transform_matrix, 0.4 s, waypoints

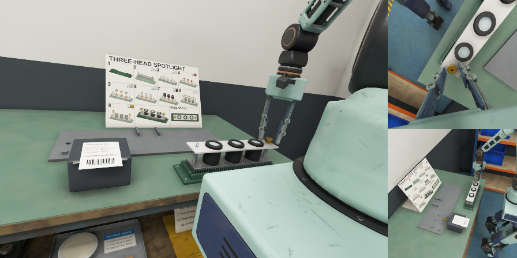R 360 -234 112, -1 -1 -100, 66 75 -1, 37. Base. Camera -36 254 291, 83 -45 -33, -42 -90 15
matrix: -0.751 0.660 -0.006 0.360 0.660 0.751 -0.006 -0.234 0.001 -0.008 -1.000 0.112; gripper: 0.037
base: 0.000 0.000 0.000

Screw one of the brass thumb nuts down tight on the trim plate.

matrix: -0.930 0.369 -0.008 0.360 0.369 0.930 -0.001 -0.233 0.008 -0.004 -1.000 0.112; gripper: 0.013
